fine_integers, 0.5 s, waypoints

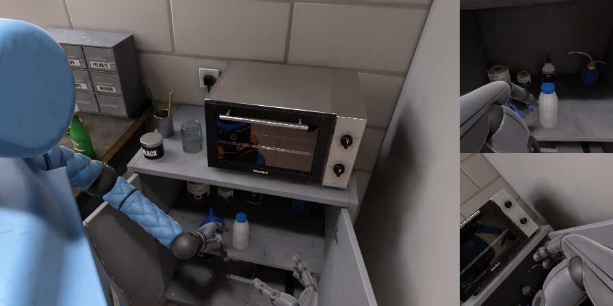R 453 -48 942, 5 98 -19, 100 -6 -1, 90, tips 17 -6 124, 28 100 125, 6 100 125, -17 100 121. L 482 247 698, 49 -20 -85, -42 -91 -3, 89, tips 16 6 124, 28 -99 125, 6 -99 125, -17 -99 121. Camera 154 -334 1574, 41 69 -60, 86 -52 0
45257,-4769,94187,-13972,-13070,-11426,8960,1669,-640,12355,2841,9954,12488,560,9986,12453,-1731,9953,12141,48174,24652,69761,28621,-6400,8270,8857,1638,586,12379,2838,-9925,12493,560,-9916,12493,-1723,-9858,12074

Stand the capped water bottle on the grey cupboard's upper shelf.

done
